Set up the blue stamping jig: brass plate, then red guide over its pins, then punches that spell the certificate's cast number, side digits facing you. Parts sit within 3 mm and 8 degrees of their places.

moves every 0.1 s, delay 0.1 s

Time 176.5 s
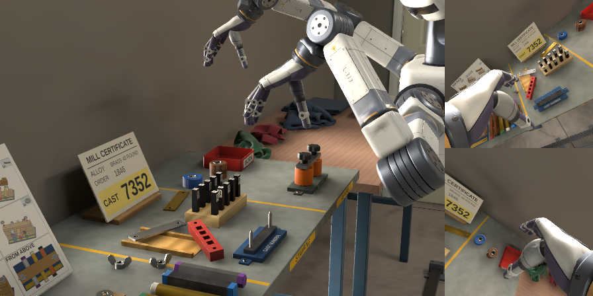C515 R501564711500600500409500540096t515488623i521606624m504606625r487607622l472604602e589538749 L528576583500600500591500460096t515512623i521394624m504394625r487393622l472396602e582586524

hold
Lt507496501i500497499m500499500
Lt537474501i501491496m500491499r500496499
Lt558443487i503475486m500478495r499487495l497496497
Lt552417467i505469479m500461482r497472485l494491493
Lt513410453i505469475m500464479r495469480l490484486
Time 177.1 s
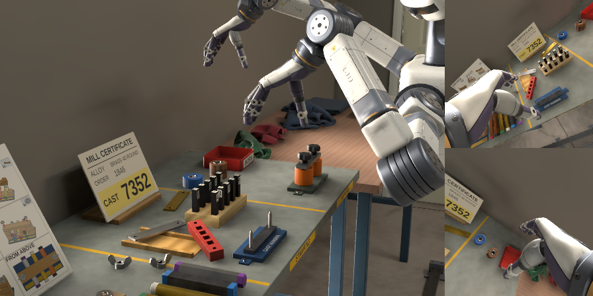C515 R501564711500600500409500540096t515488623i521606624m504606625r487607622l472604602e589538749 L528576583500600500591500460083t562478620i523380617m504379623r487385619l471395602e582586524

Lt487436462m501480487l491484485
Li501497496m501492493r498491492l494492492
Lt488490495i498505505m500501500l497497497
Lt495505505i493528522m499522513r501512509l499501500
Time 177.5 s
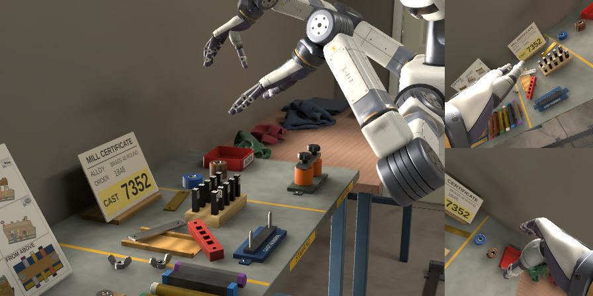C515 R501564711500600500409500540096t515488623i521606624m504606625r487607622l472604602e589538749 L528576583500600500591500460031t562400576i527359600m505350606r483358601l462382591e582586524

Lt492521512i491558527m499575515r502551520l502523512
Lt482535511i493577518m501600480r506590498l510563506
Lt470544501i497561506m502578459r507587460l515576477
Lt472536495m502536459r505552450l512553456
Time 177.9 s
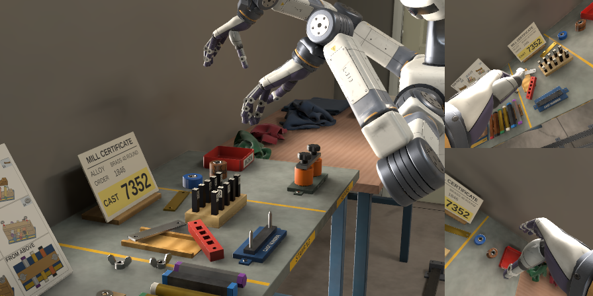C515 R501564711500600500409500540096t515488623i521606624m504606625r487607622l472604602e589538749 L528576583500600500591500460000t551417588i517412628m504421620r486408620l465408605e582586524

Lt481522494m501507483r502514466l508519462
Lt491510497i500504499m501502493r500501489l504502486
Lt496503497i500504499m500501494r500500494l501500495
R500499500 L500499500t498502498i500504499m500500495
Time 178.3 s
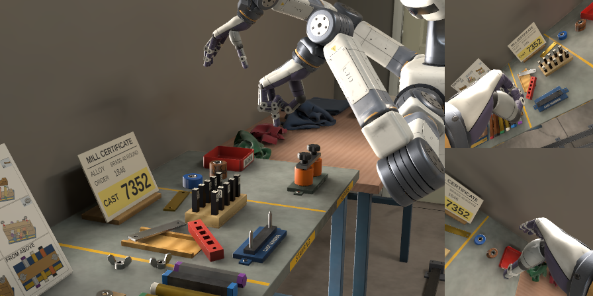C515 R501564711500600500409500540096t515488623i521606624m504606625r487607622l472604602e589538749 L528576583500600500591500460000t524454583i517447626m506456578r490460570l478462562e582586524

R500495500e500495500 L500495500e500495500
R500489500e500489500 L500489500t499501499i500503499e500489500
R500483500e500483500 L500483500t499501498e501483500
R500479500e500480500 L500479500t499501499e500479500
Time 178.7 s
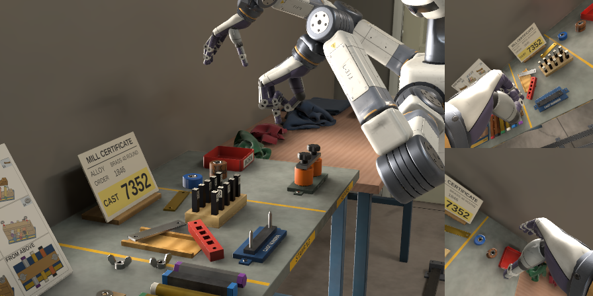C515 R501561711500600500409500540096t515488623i521606624m504606625r487607622l472604602e589535748 L528573583500600500591500460000t522455582i517451625m506456574r490460566l478461560e582582524

R500474500e500476499 L500475500e498476501
R500472500e500475498 L500472500t499500500e497475501
R500475500e500476499 L500474500e498476501
R500477500e500477500 L500476500e499477500
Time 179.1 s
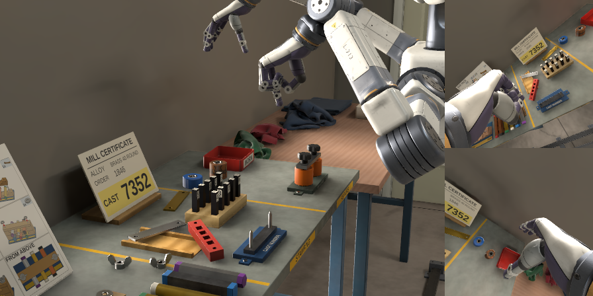C515 R501551711500600500409500540096t515488623i521606624m504606625r487607622l472604602e589527748 L528564583500600500591500460000t521456581i517452625m506456574r490460566l478461560e581574524

R500477500e500477500 L500477500e500477500
R500476500e500477500 L500477500e500477500
R500477500e500477500 L500478500e500478500
R500477500e500477500 L500477500e500477500
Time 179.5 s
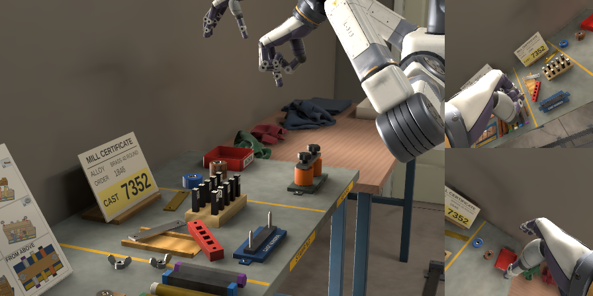C515 R501541711500600500409500540096t515488623i521606624m504606625r487607622l472604602e589515748 L528553583500600500591500460000t521456581i517452625m506456574r490460566l478461560e580563524

R500478500e500477500 L500478500e501477500
R500478500e500477500 L500478500e501477500
R500478500e500477500 L500478500e501478500
R500477500e500477500 L500477500e500477500
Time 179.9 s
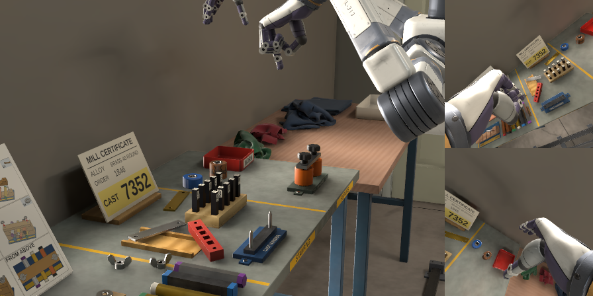C515 R501533711500600500409500540096t515488623i521606624m504606625r487607622l472604602e589508748 L528545583500600500591500460000t521456581i517452625m506456574r490460566l478461560e580556524

R500478500e500478500 L500478500e500478500
R500478500e500478500 L500478500e500478500
R500479500e500478501 L500479500e501479500
R500478500e500477501 L500478500e501477500
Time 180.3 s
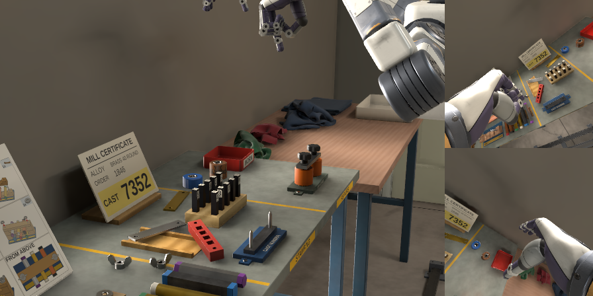C515 R501522711500600500409500540096t515488623i521606624m504606625r487607622l472604602e589497748 L528535583500600500591500460000t521456581i517452625m506456574r490460566l478461560e580544524

R500476500e500476500 L500476500e501476500
R500476500e500476500 L501476500e500476500
R500478500e500477501 L501478500e501477500
R500483500e500479502 L500483500e505479499
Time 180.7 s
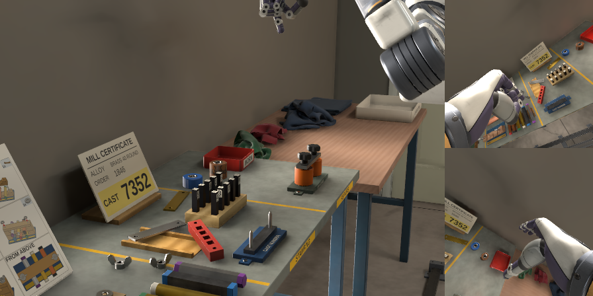C515 R501513711500600500409500540096t515488623i521606624m504606625r487607622l472604602e589487748 L528525583500600500591500460000t521456581i517452625m506456574r490460566l478461560e581535524

R500488500e500485502 L499488500e504485499
hold
hold
hold
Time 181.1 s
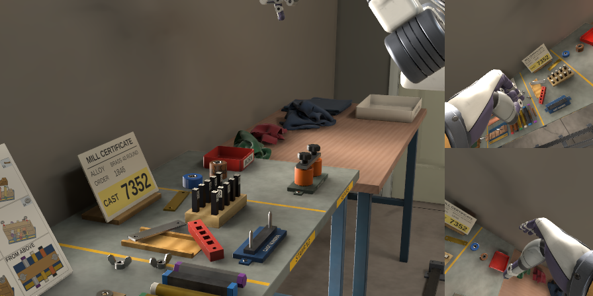C515 R501509711500600500409500540096t515488623i521606624m504606625r487607622l472604602e589484749 L528521583500600500591500460000t521456581i517452625m506456574r490460566l478461560e582531524

hold
hold
L501499500
hold
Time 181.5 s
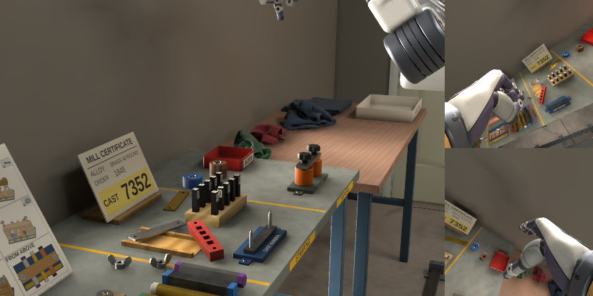C515 R501509711500600500409500540096t515488623i521606624m504606625r487607622l472604602e589484749 L528521583500600500591500460000t521456581i517452625m506456574r490460566l478461560e582531524

L499500500
L498501499501499500500
L496502497502498499500
L494503496502497499500
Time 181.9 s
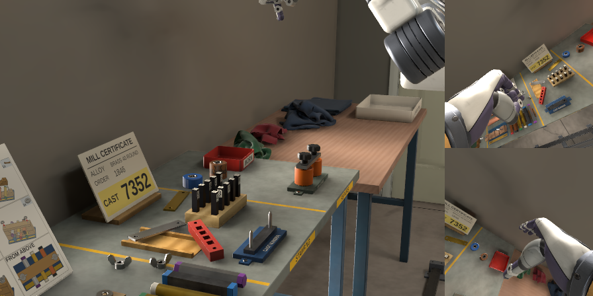C515 R501509711500600500409500540096t515488623i521606624m504606625r487607622l472604602e589484749 L528521583500600501592500460000t521456581i517452625m506456574r490460566l478461560e582531524

L492505495502496499500e501504500
L490507494503495499500e501509500
L488508493504494499500e500510501
L486510492505494498500e501510501
